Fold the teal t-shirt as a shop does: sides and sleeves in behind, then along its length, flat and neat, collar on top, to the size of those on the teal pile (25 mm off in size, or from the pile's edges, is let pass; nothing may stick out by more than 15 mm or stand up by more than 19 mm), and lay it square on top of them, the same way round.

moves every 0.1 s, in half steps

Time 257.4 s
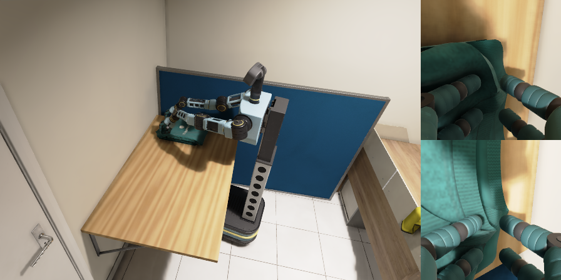C538 R435796690445582513419443515015t519484631i519516631m481516631r481484631e541742671 L431796650444582514419443515017t519516631i519483631m481484631r481516631e505726583

hold
L504498496
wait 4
R504492498t500504500i500495500m500495500r500506500 L504492496t500495500i500504500m500505500r500495500
R504486498 L504486496
R504480498t500504500m500495500r500506500 L504480494t500495500i500504500m500505500r500495500
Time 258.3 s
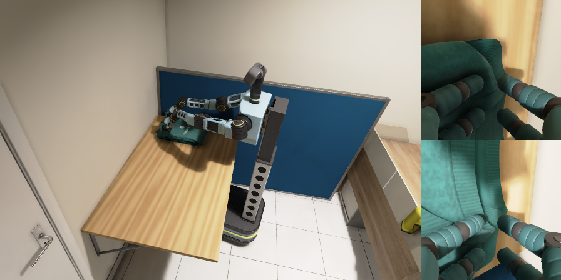C538 R435796690445582513419443515010t519487631i519513631m481513631r481488632e542742671 L431795650444582514419443515010t519513631i519486631m481487631r481513631e505726583

R504478498t500504500i500495500m500495499r500506499 L506476495t500495500i500504500m500505500r500495500
R504476498t500504500i500495500m500495499r500506499 L504474494t500495500i500504500m500505500r500495500
R504474498t500504500m500495500r500505500 L506474497t500495500i500504500m500505500r500495500
R506476497t500504500i500495500m500496500 L506476497t500496500i500504500m500505500r500495500
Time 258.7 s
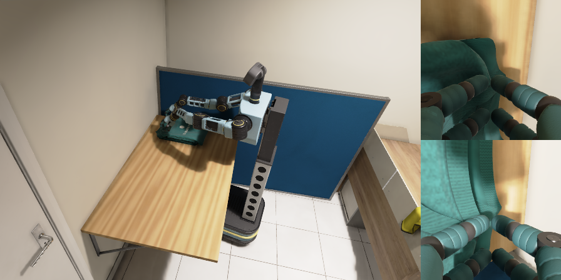C538 R435792691445582513419443515000t519492631i519508631m481508631r481494631e542742672 L431792650444582514420443515000t519507631i519491631m481492631r481508631e502723581

R508478497i500498500m500498500r500501500 L506478497i500504500
R512484497t500507497i500488495m500488495r500513494 L510482495500500498500i500505500
R514486497500500498500t500511494i500482491m500483491r500518490 L514486495500500496500t500492496i500511495m500513494r500487494
R520488498498500496500t500504498i500493497m500493497r500508497 L521488494498498496500t500495498i500505498m500507497r500493497
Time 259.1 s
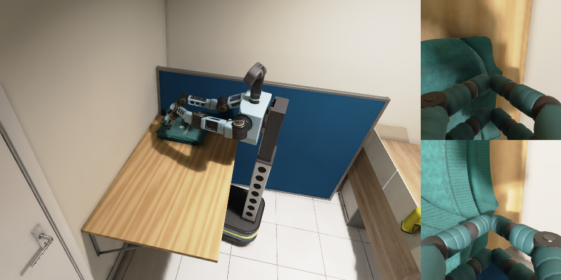C538 R437789690445582513419443515000t519494630i519505631m481506631r481495631e543744673 L433789650445582514419443515000t519505631i519493631m481494632r481506632e500721578

R526488496498500496500t500502499i500495498m500496498r500505498 L527490494499498494500
R535490495498498496500i500496498 L533490493i500505498m500507497
R541490495499498494500t500502499 L537490491499500494500t500497498i500505497m500506497r500494497
R543492494r500505498 L541492491497500494500i500504497e491480487
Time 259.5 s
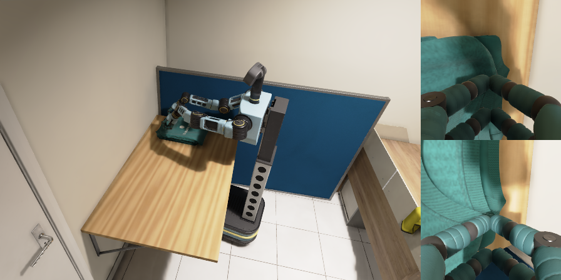C538 R442787690447584512417446515000t519493631i519506631m481507631r481495631e547748675 L437787649447584513417446515000t519505631i519492631m481494632r481506632e498718575

R541494491497500494500 L541494491497500494500i500504498e493482489
R539498493499500494500i500496498 L539496491497498494500t500497499
R539500493499500494500t500502499m500496498 L539500491499498494500r500495497
R541504491499500494500r500504498 L537504489499500494500
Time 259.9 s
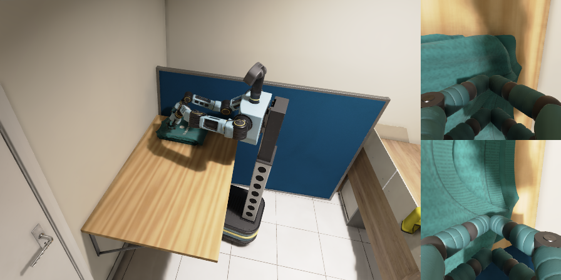C538 R448787689450586511416449516000t519493631i519506631m481507631r481495631e551753676 L444787648450586511415449515000t519505631i519492631m481494632r481506631e496715573

R539504491 L539506491m500505497
R539508491498500496500 L537508491498500496500
R535510493499500494500 L535508491499500494500r500495498
R529510494 L527510494
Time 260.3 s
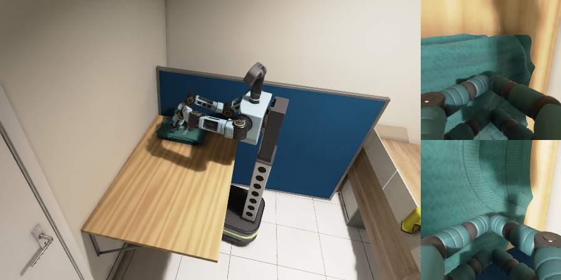C538 R455788688452587510414451516000t519493631i519506631m481507631r481495631e556757677 L450788647452587510414451516000t519505631i519492631m481494631r481506631e495715571

R520512496499500494500r500504498 L520512496
R512514497 L512516497500500496500t500498499
R508516497500500498500 L506516497500500498500i500504498
R504518498t500502499 L504518496m500504498r500496498
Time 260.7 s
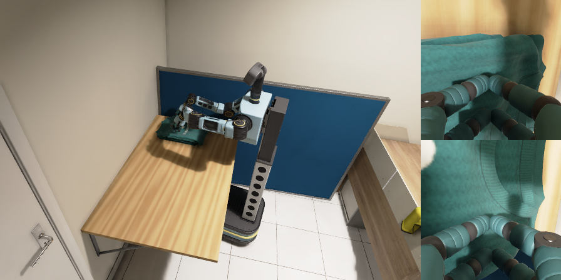C538 R457791687454588510413453516000t519493631i519506631m481507631r481495631e557758677 L452791646454588510413453516000t519505631i519492631m481494631r481506631e495716570

R502520498i500497498 L502520496
R502520498 L504520498
R502520498i500496498 L502520498
R502518498t500512494i500481489m500480489r500520488 L502518498t500493496i500511495m500512494r500488494
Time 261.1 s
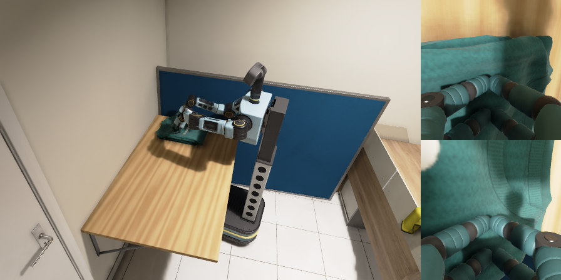C538 R457794687454588510413453516000t519493630i519506630m481507631r481495631e558759676 L453794646454588510413453516000t519505631i519492631m481494631r481506631e496718571

R502516498t500522486i500467475m500467475r500533474 L502516498t500482489i500527483m500528482r500473482
R502512498t500527481i500461466m500461466r500539465 L502510498t500473481i500539469m500539468r500461468
R502506498t500526482i500462467m500461467r500538466 Lt500473481i500539467m500539466r500461466
Rr500538467 Li500539468m500539466
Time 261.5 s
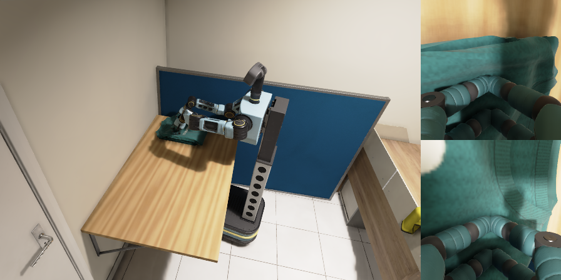C538 R458797687454588510413453516000t519495629i519504630m481506630r481496630e559759676 L453796646454588510413453516000t519503629i519494630m481496630r481505630e496719572

Lr500461467
Rt500526483r500539467
Lm500540467r500460467
L500500498
R500502498 L500502498m500540466
R500504498 L500504498r500460466
R500506498
R500506500 L500504498
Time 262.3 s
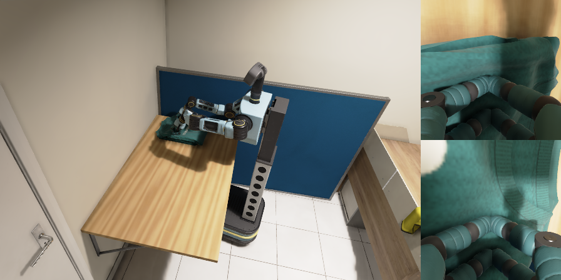C538 R458797687454588510413453516000t519496629i519505630m481506630r481497630e559759676 L453797646454588510413453516000t519503629i519494630m481496631r481505630e496719572

L498504500
R496504500 L496504500
R494504499 L494504499
R492504499 L490504499
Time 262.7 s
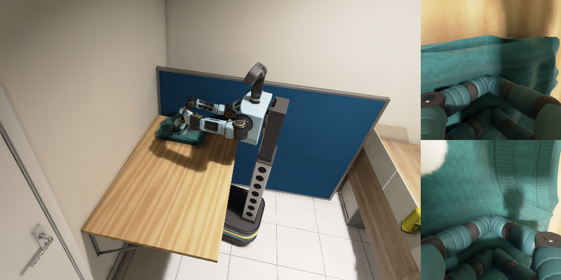C538 R457797687454588510413453516000t519496629i519505630m481506630r481497630e558759676 L453797646454588510413453516000t519503629i519494630m481496631r481505630e497720572

R490502501 L488502501
R488502501 L488502501
R488502501 L488502501
R488502499 L488504501
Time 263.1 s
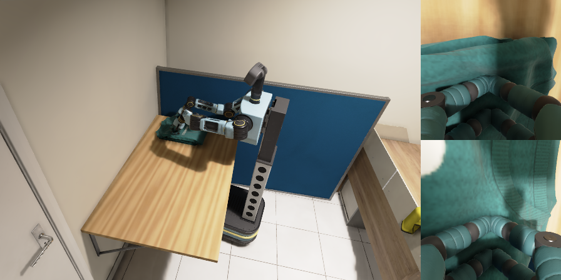C538 R456797688454588510413453516000t519496629i519505630m481506630r481497630e556757676 L451797646454588510413453516000t519503629i519494630m481496631r481505630e497720573

R490502499 L488504499
R488502499 L488502499
R488502501 L488502499
R488502501 L488504499
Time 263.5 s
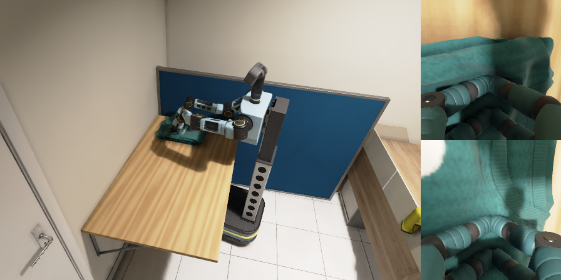C538 R454798688454588510413453516000t519496629i519505630m481506630r481497630e555756675 L449797647454588510413453516000t519503629i519494630m481496631r481505630e497721573

L490504499
R494502499 L492502499
hold
hold
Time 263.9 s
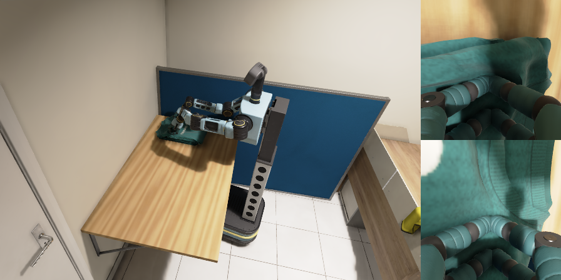C538 R453798688454588510413453516000t519496629i519505630m481506630r481497630e554755675 L448797647454588510413453516000t519503629i519494630m481496631r481505630e498721574

hold
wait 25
R498490500 L498494498
R498480500 L498484498
R498472500 L498474498
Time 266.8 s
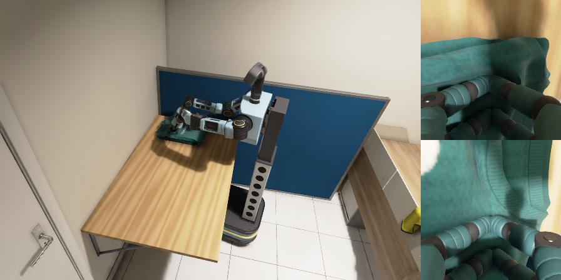C538 R452797688454588510413453516000t519496629i519505630m481506630r481497630e554755675 L448796647454588510413453516000t519503629i519494630m481496631r481505630e497720574

R502466498 L500468498
R504464498 L504464498
R504466498 L504466498
R502478498 L504478498
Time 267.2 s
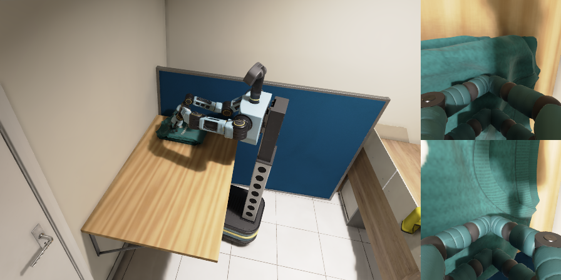C538 R452791688454588510413453516000t519496629i519505630m481506630r481497630e553755676 L447791647454588510413453516000t519503629i519494630m481496631r481505630e496717572

hold
hold
L502498498
hold
Rt500521487i500467475m500467475r500533474 Lt500478486i500533476m500534474r500466474
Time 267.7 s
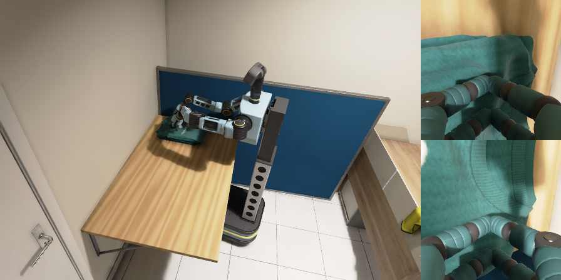C538 R452790688454588510413453516000t519495629i519505630m481506630r481496630e553754676 L447789647454588510413453516000t519503629i519494630m481496631r481505630e496717572

Rt500515491i500475483m500474483r500525482 Lt500484491i500526484m500527482r500473482
R502498498t500511494i500480488m500480488r500520487 L502498496t500488493i500520488m500521486r500479486
R504492496498500500500t500495502i500497499m500497498r500503498 L504494494t500505502i500503499m500504498r500496498
R508486495498498500500t500464508i500535508m500534507r500465507 L509486489500500498500t500536507i500466507m500465507r500535507
R513478491496498500500t500444504i500561503m500556503r500438502 L511480485t500557503i500441502m500439501r500559502
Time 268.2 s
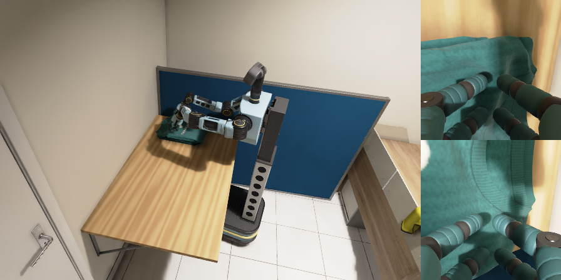C538 R453789688454589509413453516028t519475636i519519636m481520635r481482635e553754676 L448788646455589510413454516027t519523636i519480635m481481636r481519636e495716571

R515474489494496499500t500449499i500560499m500558499r500440499 L514474481500500496500t500553499i500442499m500441499r500559499
R517470487492496499500t500469494i500538494r500462494 L516472479500500496500t500533494i500463494
R519468486492496497500t499485495m500517495 L518472477500500496500i500485495m500485495r500516495
R521470484492496497500t499495497i500505497r500495497 L520474476501500494500r500505497
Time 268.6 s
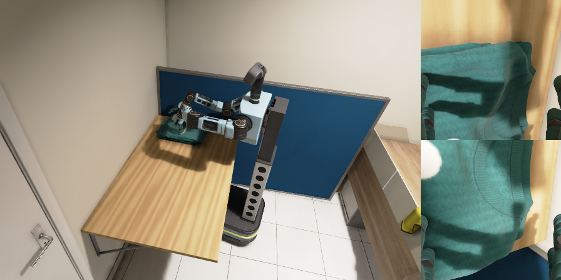C538 R456784685455589504412455516112t519432631i519568632m481567632r481433632e554755677 L451784643457589511412455516112t519567631i519433632m481433632r481567632e493713566

R522472480492496497500t500500499i500500499m500501499r500499499 L520476472501502494500t500501500i500499499
R524476478490496497500 L523484470501502494500m500500499r500500499
R526482478490496497500 L525490466501502494500t500499500
R530488476488496495500r500501500 L527494466501500492500i500501500r500499500
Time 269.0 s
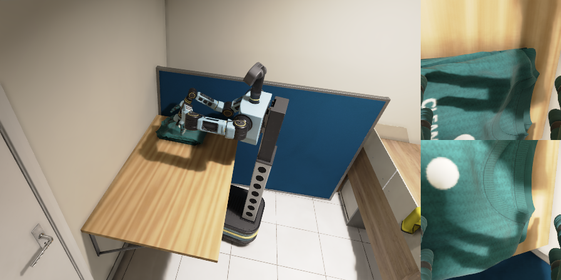C538 R460780682456590498411457517112t519433631i519567632m481567631r481433631e556756677 L454781638460591512411458517112t519567631i519433631m481433631r481567631e491710560

R530492474488496495500m500499500 L529498464499500490500
R532492473487496493500t500501501i500499500 L529498462499500490500t500499500m500501500r500499500
R532492473487496493500 L529500460499500490500
R535492471487496493500t500501500 L529500460501500490500
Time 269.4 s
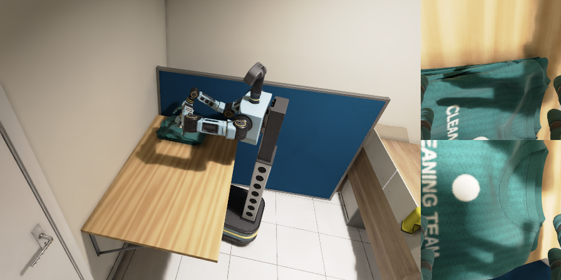C538 R465779677460591491409462518112t519434632i519566632m481566631r481434631e558758677 L459781632465593511408463517112t519566631i519434631m481434631r481566631e490709553

R537494469487494493500 L530500458501500488500
R537496469487494493500 L532500459501500488500e495492461
R537496469487496493500 L532502459499502490500
R537496469486496495500 L531502461499502490500
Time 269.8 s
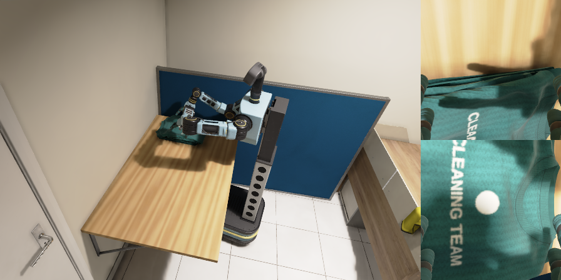C538 R471778672464591482407467518112t519434631i519566632m481566631r481434631e560760675 L465782625471595512407469517112t519566631i519434631m481434631r481566631e489708546

R537496467487496493500 L531502461499502490500
R537496469488496495500 L529502460499500490500
R535496469489496493500 L529504460501500492500
R535498471488496495500 L527504464501500492500
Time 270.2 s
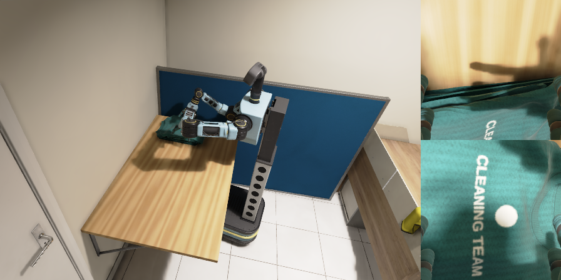C538 R477778667467591475406471518112t519434631i519566632m481566631r481434631e563763674 L470782618476596512405474517112t519566631i519434631m481434631r481566631e489707539

R533498471488496495500 L527506466501500492500
R530498472490496495500 L525504468499500492500
R528500476492496495500 L523504470499500494500
R524500478492498495500e508508503 L520504474499500494500
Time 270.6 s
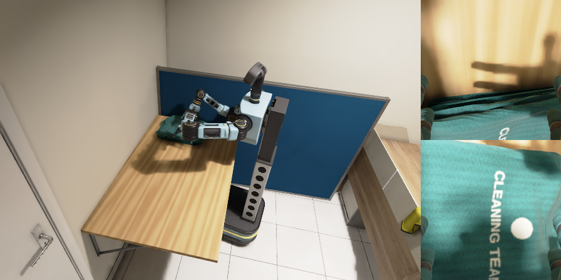C538 R482778662470590469405474518112t519434631i519566632m481566631r481434631e565765672 L474783613480597512404478517112t519566631i519434631m481434631r481566631e490708533

R522500482494498496500e507506509 L518504479
L513502487
R508498495 L507500493500500498500
R504498498498500500500
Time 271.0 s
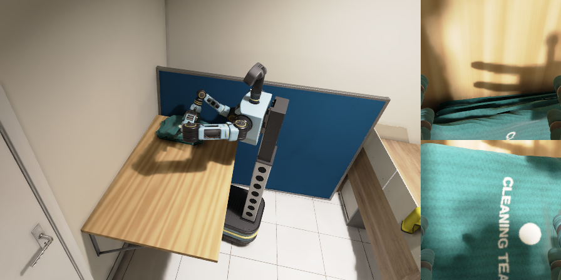C538 R484778660472590468404476518112t519434631i519566632m481566631r481434631e566766673 L475784611481597512404479517112t519566631i519434631m481434631r481566631e490708531

hold
hold
hold
R502492500e498492502 L502492500e500490504
R502482500e498480502 L502482500e500478504
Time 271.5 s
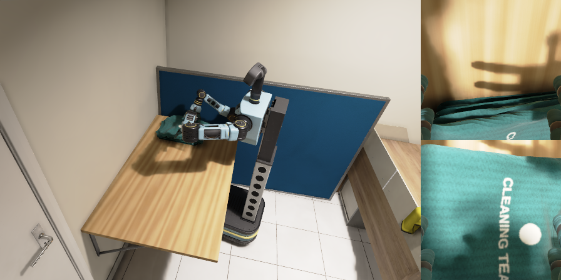C538 R484778660472590467404476518112t519434631i519566632m481566631r481434631e566766673 L475784611482598512404480517112t519566631i519434631m481434631r481566631e490708530

R502466500e498466500 L502468500e500464504
R502454500e498454500 L502454500e500454502
R502440498e496446500 L502440500e500446502
R502436498e494442501 L502434500e500444500
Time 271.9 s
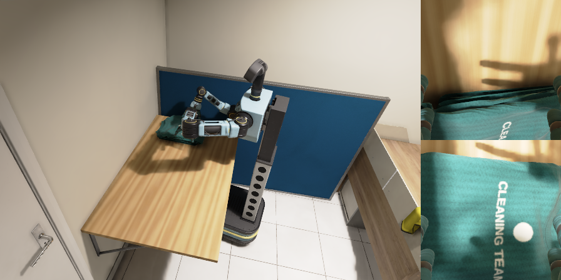C538 R484770660472590467404476518112t519434631i519566632m481566631r481434631e566759673 L475777611482598512404480517112t519566631i519434631m481434631r481566631e490701531

R502436498e494442501 L502436500e500444500
R502442500e496444502 L502442500e500446500
R502444500e498446500 L502444500e500448502
R502446500e498446500 L502446498e500448502
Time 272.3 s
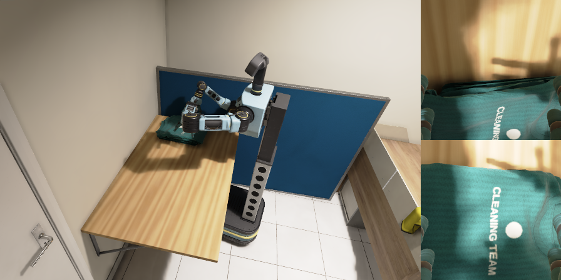C538 R484760660472590467404476518112t519434631i519566632m481566631r481434631e566749673 L475766611482598512404480517112t519566631i519434631m481434631r481566631e490691531

R502448500e498446500 L502448498e500448502
R502448500e500446500 L502450498e500448502
R502446500e498446500 L502446500e500448502
R502446500e498446500 L502446500e500448502
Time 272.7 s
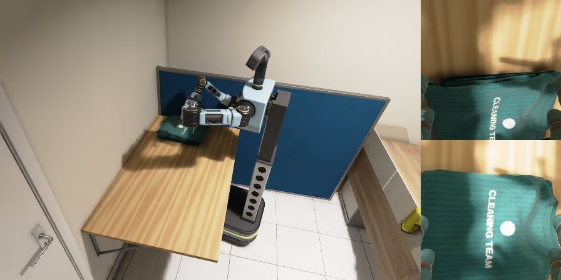C538 R484751660472590467404476518112t519434631i519566632m481566631r481434631e566740673 L475757611482598512404480517112t519566631i519434631m481434631r481566631e490682530

R502446498e498446500 L502446500e500448502
R502448498e498446500 L502448500e500448502
R502448498e500446500 L502448500e500450502
R502448500e500446500 L504448498e500450502
